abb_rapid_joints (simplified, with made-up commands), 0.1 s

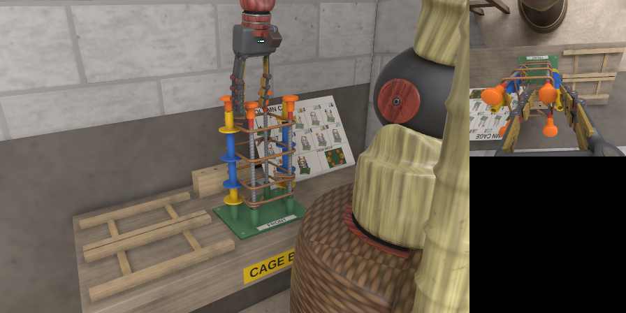R joints 23 -18 32 114 -1 40 3, 429 -171 364, 19 -9 -98, 43 90 -1, 55. Torso joints 224. Base. Camera -25 481 518, 58 -74 -35, -80 -60 -5
MoveAbsJ [22.8,-18.4,31.6,114.3,-1.2,40.3,3.1], v10, fine, tool0;
g_MoveTo 55.0;
Set_torso [223.6];
Set_base [0.0,0.0,0.0];

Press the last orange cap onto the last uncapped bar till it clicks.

g_MoveTo 55.2;
Set_base [0.0,-0.2,0.0];
